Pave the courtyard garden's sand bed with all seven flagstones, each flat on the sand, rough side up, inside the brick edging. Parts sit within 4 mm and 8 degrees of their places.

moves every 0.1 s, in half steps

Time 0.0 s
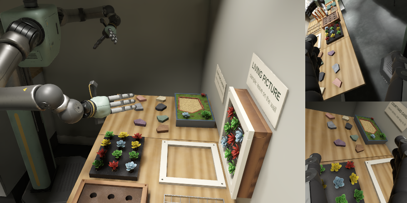C529 R465618453548537579585458468126t500425645i523574647m500574647r477574647e358593420 L426597604481539410417542536126t500576645i523426647m500426647r477426647e368573704

R497498501 L497498501
Li500498499r500498499
Li500490495r500490495
Li500486493r500486493
Li500481489r500481489
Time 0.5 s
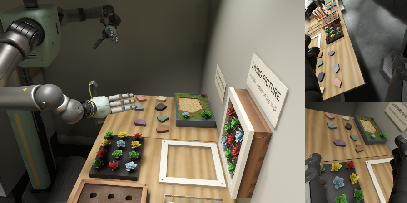C529 R465618453548537579585459468126t500425645i523574647m500574647r477574647e358593420 L426597604481539410417542536126t500576645i523415641m500426647r477415641e368573704

Li500485491r500485491
Li500488492r500488492
Li500491493r500491493
hold
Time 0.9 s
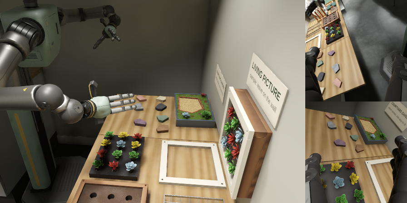C529 R465618453548537579585459468126t500425645i523574647m500574647r477574647e358593420 L426597604481539410417542536126t500576645i523400631m500426647r477400631e368573704

hold
R497494501 L497496501
R497482501e502484501 L497484501e503486499
R498466503e502466501 L496468502e503468499
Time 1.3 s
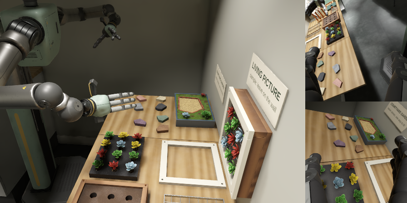C529 R465615453548537579585458467126t500425645i523574647m500574647r477574647e358592420 L426594604481539410417542536126t500576645i523398629m500426647r477398629e368572704

R496454502e501452498 L496454502e502454501
R496446502e501454498 L497446501e503454499
R497446501e503456499 L497448501e503458499
R497450501e503456499 L497452501e503460499
